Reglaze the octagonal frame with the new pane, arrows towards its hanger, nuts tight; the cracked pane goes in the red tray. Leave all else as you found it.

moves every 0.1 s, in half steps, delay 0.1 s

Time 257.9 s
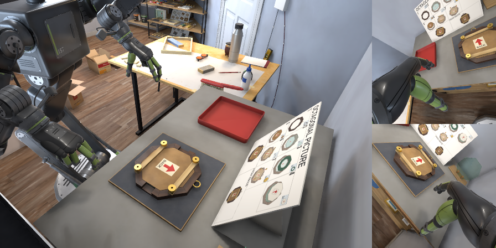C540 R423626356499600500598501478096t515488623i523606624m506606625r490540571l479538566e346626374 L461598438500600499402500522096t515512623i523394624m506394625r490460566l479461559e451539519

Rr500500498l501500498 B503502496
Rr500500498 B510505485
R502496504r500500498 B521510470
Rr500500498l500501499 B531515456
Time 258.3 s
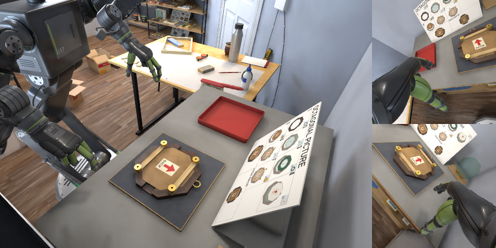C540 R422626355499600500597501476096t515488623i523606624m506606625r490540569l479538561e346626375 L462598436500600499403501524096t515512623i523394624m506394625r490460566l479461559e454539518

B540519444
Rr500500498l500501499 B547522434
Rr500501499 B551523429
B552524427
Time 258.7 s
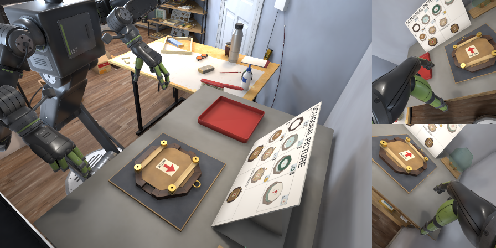C540 R419626350499600500592501461096t515488623i523606624m506606625r490540567l479539560e347626381 L472598424500600499408500539096t515512623i523394624m506394625r490460566l479461559e476539506

L496498500 B551523427
B548522432
L496496504 B543520439
B535516450
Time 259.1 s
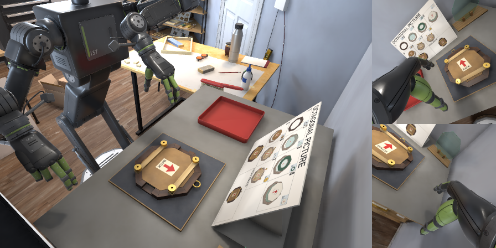C540 R414626343499600501582501443096t515488623i523606624m506606625r490540566l479539560e349626389 L481598404500600499418500558096t515512623i523394624m506394625r490460566l479461559e502539483

B526512462
B515508477
hold
hold
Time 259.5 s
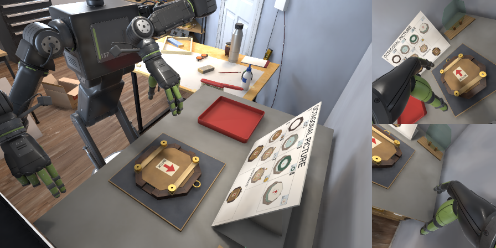C540 R410626339499600501574501433096t515488623i523606624m506606625r490540566l479539560e351626393 L484599392499600500426500567096t515512623i523394624m506394625r490460566l479461559e514539469

hold
hold
hold
hold
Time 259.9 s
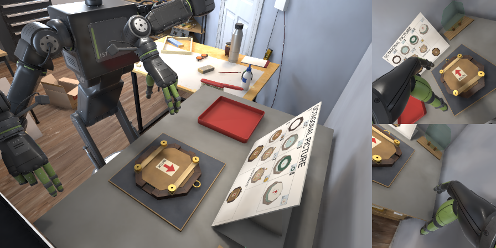C540 R409626340499600501574501433096t515488623i523606624m506606625r490540566l479539560e351626393 L482598393500600499426501567096t515512623i523394624m506394625r490460566l479461559e514539469

hold
hold
hold
hold
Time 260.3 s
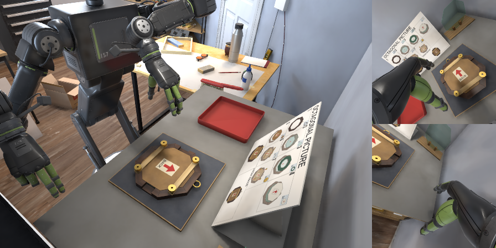C540 R410626340499600501574501433096t515488623i523606624m506606625r490540566l479539560e351626393 L484598393500600499426500567096t515512623i523394624m506394625r490460566l479461559e514539469

hold
L500502504500500502500
L492508503501500508500
L481514504502500516500
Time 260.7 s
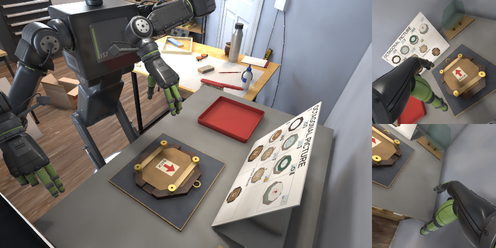C540 R409626340499600501574501433096t515488623i523606624m506606625r490540566l479539560e351626393 L483598393499600499426500567096t515512623i523394624m506394625r490460566l479461559e514539469

L471520505504500523500
L461524508505498529500e504518496
L451528509506498537500e506524497
L441528508507496545500e510536497
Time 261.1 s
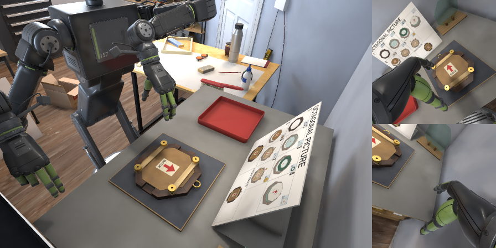C540 R410626340499600501574501433096t515488623i523606624m506606625r490540566l479539560e351626393 L477603393484599502427486566096t515512623i523394624m506394625r490460566l479461559e516543468

L433526509508494553500e512548497
L425522508510492559500e512550499
L421512508509490565500e512554501
L417500503510486572500e512558503
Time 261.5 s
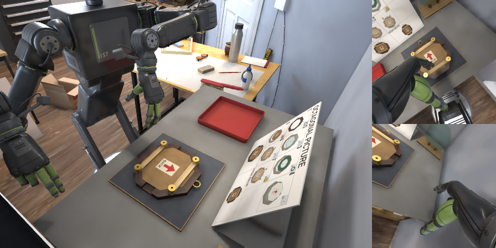C540 R410626340499600501574501433096t515488623i523606624m506606625r490540566l479539560e351626393 L461608395448585507435455562096t515512623i523394624m506394625r490460566l479461559e518552468

L416488499512480580500e510570503
L422474494513476584500e509572507
L435458485515472588500e507574511
L450446475518466592500e503584512
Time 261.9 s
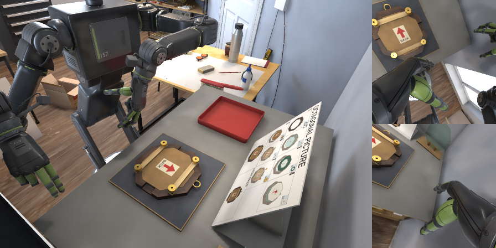C540 R409626340499600501574501433096t515488623i523606624m506606625r490540566l479539560e351626393 L442605394410543504464421549096t515512623i523394624m506394625r490460566l479461559e520565469

L476440463522462595500e500588518
L503440454526456599500e496590522
L534446443529450602500e491590525
L565460437532446598500e487588529
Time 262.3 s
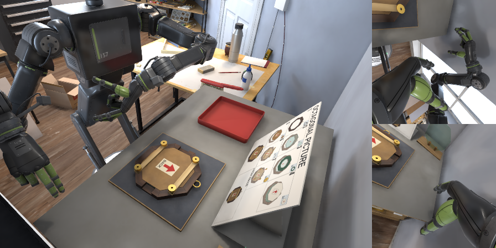C540 R409626340499600501574501433096t515488623i523606624m506606625r490540566l479539560e351626393 L436591385405477478516406530096t515512623i523394624m506394625r490460566l479461559e520583472

L590476433532444594500e483582528
L596484432527442585500e482564520
L588482433517442562500e484534502
L567476439512444538500e487508487
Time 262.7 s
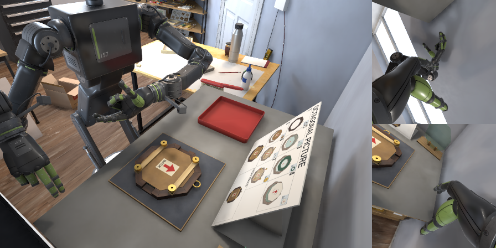C540 R410626340499600501574501433096t515488623i523606624m506606625r490540566l479539560e351626393 L452584371447438442560424526096t515512623i523394624m506394625r490460566l479461559e517599478

L542474448509450513500
L523478454512454497500e491474467
L512488463517460488500e492466463
L505504474526464481500e492464463
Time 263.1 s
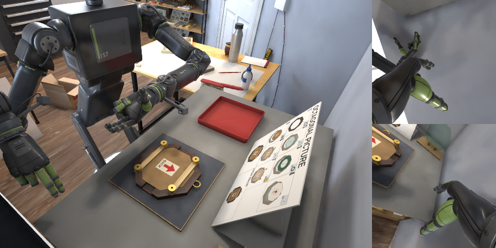C540 R409626340499600501574501433096t515488623i523606624m506606625r490540566l479539560e351626393 L467579356492438422560435546096t515512623i523394624m506394625r490460566l479461559e515598474

L502520484535468478500e491464467
L505538492544472481500e491462469
L520558500555474494500e491468473
L541576510563470515500e492476479
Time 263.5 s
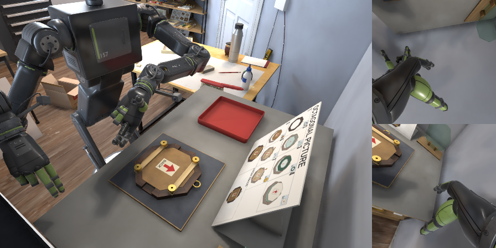C540 R409626340499600501574501433096t515488623i523606624m506606625r490540566l479539560e351626393 L469585350504459409538417539096t515512623i523394624m506394625r490460566l479461559e514590467

L558584522565464535500e495484487
L565586535565458551500e499490494
L559582547560454559500e500498498
L547574553558452563500e500500500
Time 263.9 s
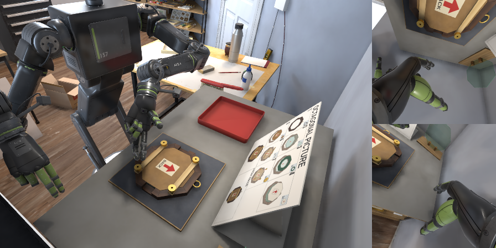C540 R409626340499600501574501433096t515488623i523606624m506606625r490540566l479539560e351626393 L481605354531509405552415509096t515512623i523394624m506394625r490460566l479461559e513587465

L530566560556454560500e498502500
L515552564552458558500e500502500
L503540565551464554500e500504502
L497526562547468549500e500500500
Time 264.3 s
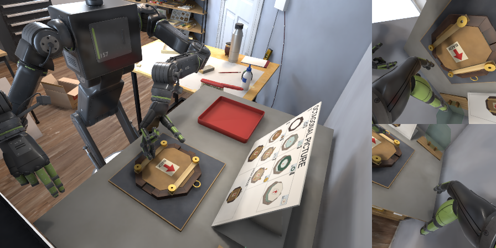C540 R410626340499600501574501433096t515488623i523606624m506606625r490540566l479539560e351626393 L488621367543561433582443502096t515512623i523394624m506394625r490460566l479461559e514588466

L490514559543472545500
L488506557542476541500
L484500551538480538500e498502500
L485494545533482534500e500498498
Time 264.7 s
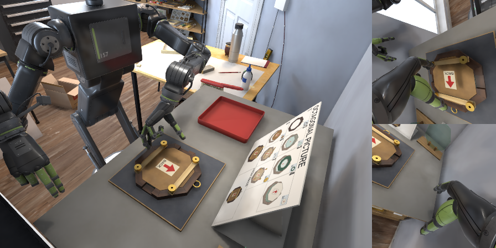C540 R409626340499600501574501433096t515488623i523606624m506606625r490540566l479539560e351626393 L487627380531588463595469506096t515512623i523394624m506394625r490460566l479461559e514589466

L488490539529486529500e500498498
L488488533523490525500
L489486529520492520500
L491488523516494516500
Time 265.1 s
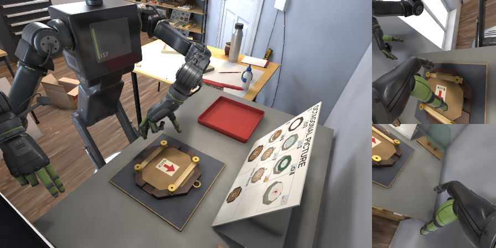C540 R409626340499600501574501433096t515488623i523606624m506606625r490540566l479539560e351626393 L483626390509599490599492513096t515512623i523394624m506394625r490460566l479461559e514589467

L494490517511496511500
L497492512507498507500
hold
hold
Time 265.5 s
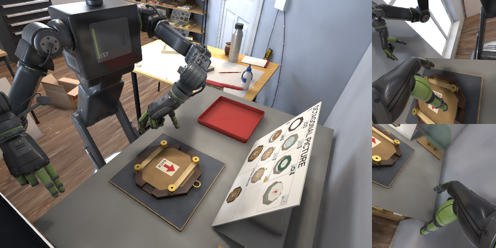C540 R409626340499600501574501433096t515488623i523606624m506606625r490540566l479539560e351626393 L481624394500600500599500516096t515512623i523394624m506394625r490460566l479461559e514589467

L500498504500500500500
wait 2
L500498502
R506498503500502500500t500505501i500493501m500494500 Lt500495501i500508501m500506500
R538500506500510500500t500512501i500485501m500488500 L502504504t500488501i500515501m500512500
R573504512500522500500t500512501i501486501m500488500 L503512508t500488501i501514501m500512500
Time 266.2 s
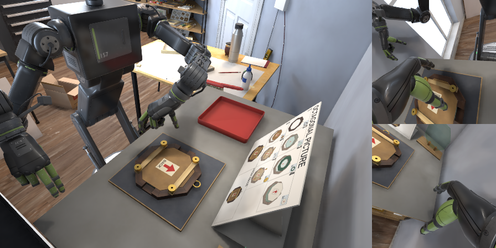C540 R411626340499600501573501432096t515491624i523601625m506603625r490540566l479539560e351626393 L481624394500600500599500516096t515509624i523400625m506397625r490460566l479461559e514589467

R607508516500530500500t500513500i501489500m500488500 L505518511500498500500t500487500i501511500m500512500
R625510517500536500500t500512500i500489500m500488500e600512472 L507520511t500488500i500511500m500512500
R631510518498538500500t500513500i500489500m500488500e621512479 L507524511t500487500i500511500m500512500
R631510520498538500500t500513500i500489500m500488500 L505526511t500487500i500511500m500512500
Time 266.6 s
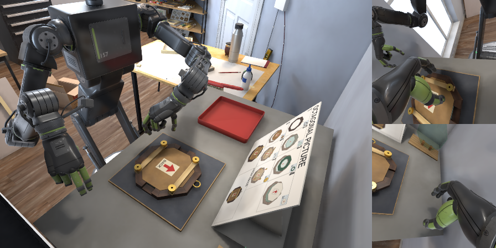C540 R434629342499600501556502417063t515507624i524584626m506587625r490540566l479539560e366628387 L482628396500600500599500517063t515493624i524416626m506414625r490460566l479461559e515591469

R629510520498538500500t500511500m500488500 L503524510500498500500t500489500i500506500m500512500
R631508518498538498500t500508500i500495500m500495500 L501524510t500492500i500506500m500505500
R633508518498538498500t500502500i500496500m500495500 L501522508t500498500m500505500
R631510518500536500500t500502500 L503520506t500501500i500501500m500501500
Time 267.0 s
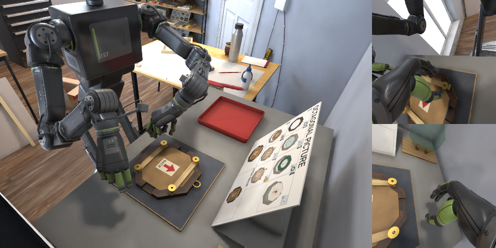C540 R463631345499600501530501405040t515520624i524575626m506575625r490540566l479539560e393628386 L483634397500600500598500518040t515480624i524426626m506425625r490460566l479461559e515595471

R625512517500536500500t500508499i499494499m500494499r500500499l500500499 L502518504t500492499i499505499m500506499r500500499l500500499
R615516516498534500500t500502500i500499500m500499500 L500514504t500498500i500501500m500501500r499500500l500501500
R581528513498524498500 L500510504t500491499i500505499m500505499r500500499l500500499
R544538507498512498500 L500508504t500502500i500498500m500498500r500500501l500500501
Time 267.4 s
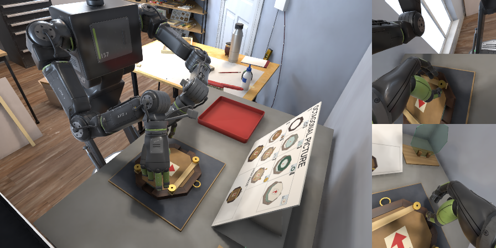C540 R489634348499600500506500400032t515524624i523571625m506571625r490540566l478539559e420621391 L484638397500600500598500518032t515477624i523429625m506429625r490460566l479461559e514597472

R514530503t500498500i500501500l500500501 L498506502
hold
hold
Rl501500500 Lr500500499
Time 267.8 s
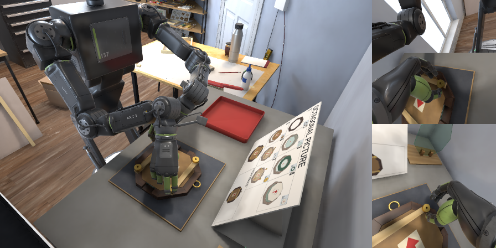C540 R492639349499600500502500400036t515521624i524572626m506572625r490540566l478539560e424621394 L484639397500600500598500518035t515478624i523428625m506427625r490460567l479461560e514597472

hold
Rr500500501
L498496504
R498496502 L498494504e504492500
hold
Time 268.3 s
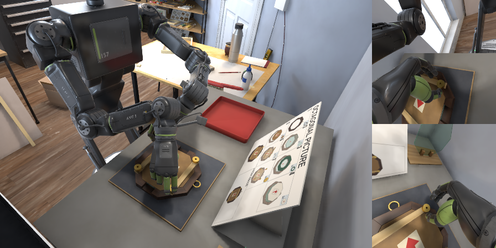C540 R492640349500600500502500400036t515521624i524572625m506572625r490540566l479539560e424621394 L484639398500600500598500518036t515478624i523427625m506427625r490460566l479461560e514597472

hold
hold
R502514502502500500500 L498514502
R504530504 L498530502500498498500
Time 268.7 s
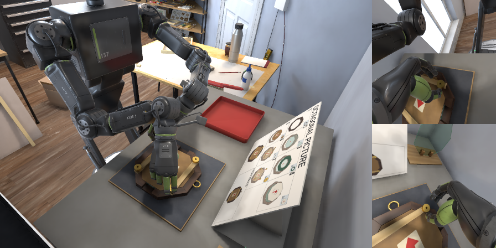C540 R492640348500600500502500400036t515521624i524572625m506572625r490540566l479539560e424621394 L484639398500600500598500518036t515478624i523427625m506427625r490460566l479461560e515596472

R502534504 L498532502
R500526502 L498524502
R498514502 L498512502
hold
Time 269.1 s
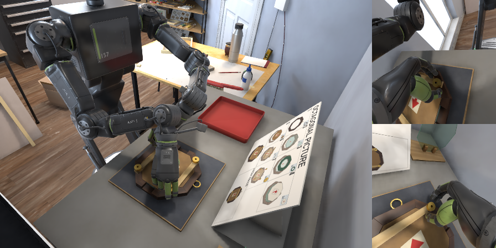C540 R493646349499600501502501400036t515521624i524572625m506572625r490540566l479539560e423622395 L483646398501600501598499519036t515478624i523427625m506427625r490460566l479461560e514599472

hold
hold
Rt500505500i500495500m500495500 Lt500496500i500504500m500504500
hold
Ri500495500m500495500 Li500504500m500504500
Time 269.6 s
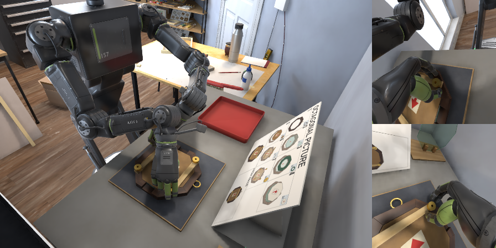C540 R492647349499600501502501400031t515524624i524570626m506570625r490540566l479539560e423623396 L483646398501600501598499519032t515476624i523429625m506429625r490460566l479461560e513599472

Rt500504500i500494500m500495500 Lt500497500i500504500m500504500
Rt500504500i500495500m500495500 Lt500497500i500504500m500504500
Ri500494500m500495500 Li500504500m500504500
Rt500504500i500499500m500497500 Lt500497500i500504500m500504500
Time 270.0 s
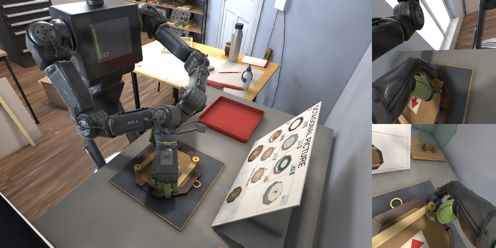C540 R492647349499600501502501400021t515528624i524564626m506564626r490540566l479539560e423623395 L483646398501600501598499519023t515473624i523434625m506434625r490460566l479461560e513599472

Rt500503499i499497499m500497499 Lt500501500i500504500m501504500
Rt501514496i499492497m500493497r500500497l500500498 Li500504500m501504500
Rt502524491i498486495m500488494 Lt500499500i501500500m501500500
Rt502527490i498485495m499487494r500500497l501500497 Lt501488497i499504498m499504498r500500499l500500499
Ri497485495m499486494r500500497 Lt502478494i499509497m499509496r500500497l501500497
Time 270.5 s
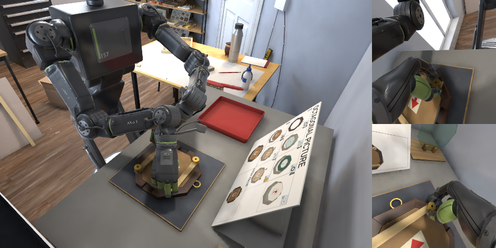C540 R492647349499600501502501400017t516531624i524562625m506562625r490540564l479539558e423623395 L483646398501600501598499519020t515473624i524438626m507438625r490460566l479461560e513599472

Rr500500497l501501497 L500498504t502472490i498513495m499513494
Rr500500497 Lt502474490r500500497l501499497
Rr500500497l500500498 Lt502474490i498514495m499513494r500500497l501500497
Rr500501497l500500498
